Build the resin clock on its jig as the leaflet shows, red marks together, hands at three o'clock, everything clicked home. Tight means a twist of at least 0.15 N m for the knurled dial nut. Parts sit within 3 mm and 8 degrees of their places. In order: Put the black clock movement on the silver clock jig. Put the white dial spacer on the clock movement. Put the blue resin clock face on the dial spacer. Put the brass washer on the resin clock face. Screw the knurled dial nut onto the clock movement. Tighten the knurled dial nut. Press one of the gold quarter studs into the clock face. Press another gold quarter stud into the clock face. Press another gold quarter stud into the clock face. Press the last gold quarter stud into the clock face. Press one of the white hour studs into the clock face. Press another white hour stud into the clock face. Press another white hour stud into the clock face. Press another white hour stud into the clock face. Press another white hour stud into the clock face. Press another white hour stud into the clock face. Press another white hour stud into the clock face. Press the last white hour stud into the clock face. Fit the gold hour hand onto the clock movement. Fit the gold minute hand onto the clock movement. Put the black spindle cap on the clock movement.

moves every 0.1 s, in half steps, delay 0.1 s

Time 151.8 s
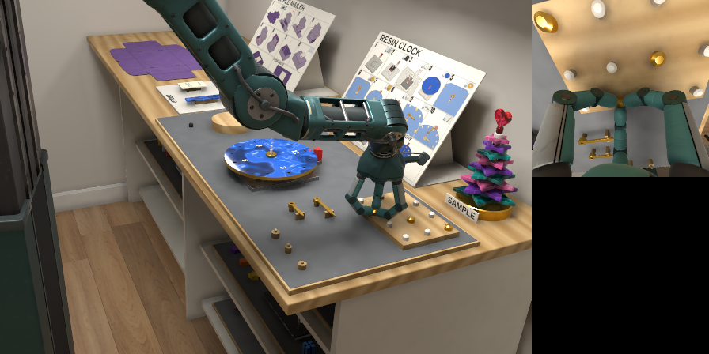C527 R562647515500600500473500404011t500486636i512507636m489507636e498571474

R476438529500486500500
R457436550499478502500
R437450568499474502500
R427466574500474500500
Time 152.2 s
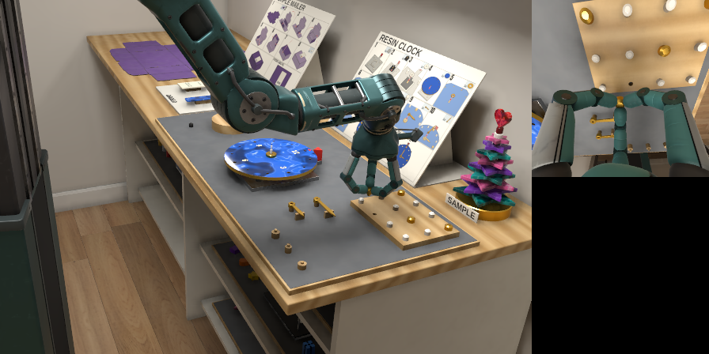C527 R556633522500600500485500401011t500486636i512507636m489507636e493574477

R418482575500474500500
R415488573500474500500
R412494567500474503500
R408496562500474503500
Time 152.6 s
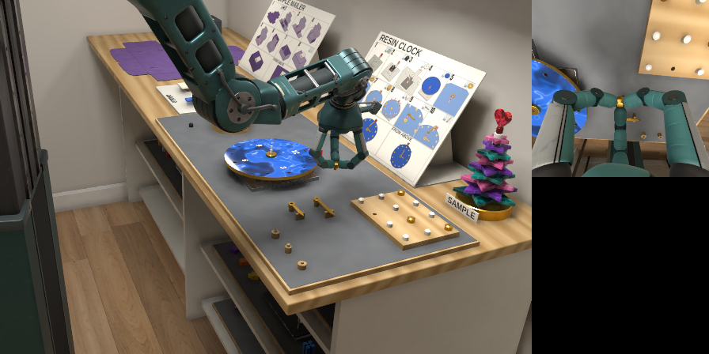C527 R538630538501600499505499400011t500486636i512507636m489507636e485576481

R404500558502474501500
R400502553502472501500
R398500549502472501500
R396500542500472503500
